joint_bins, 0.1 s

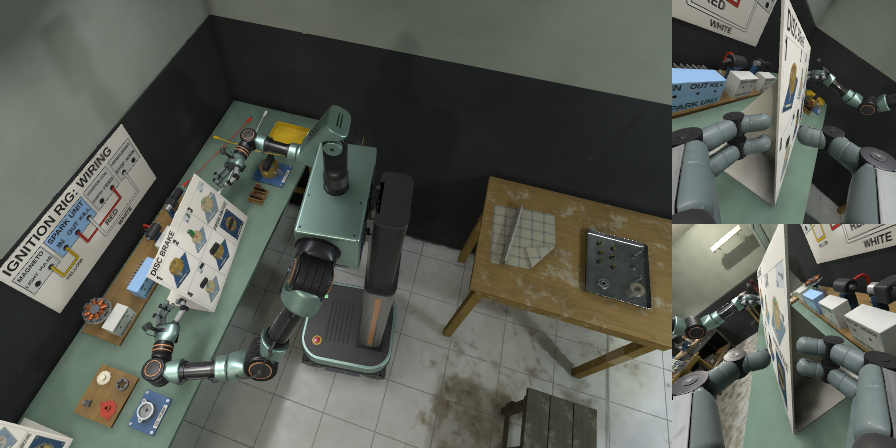R joints 18 25 73 107 -85 33, 556 -200 172, 21 97 -12, 84 -25 -49, 23, tips 0 -21 130, 12 19 131, -12 19 131. L joints 20 33 64 114 -90 27, 550 277 171, 23 -97 -12, -83 -26 49, 23, tips 0 21 129, 12 -20 130, -12 -20 130. Torso joints 781. Base. Camera -82 636 1433, 11 -51 -85, -98 -19 -1

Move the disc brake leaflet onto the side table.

128 122 126 123 128 126 47 128 128 128 128 128 128 128 128 128 128 122 128 123 130 127 47 128 128 128 128 128 128 128 128 128 128 128 128 128
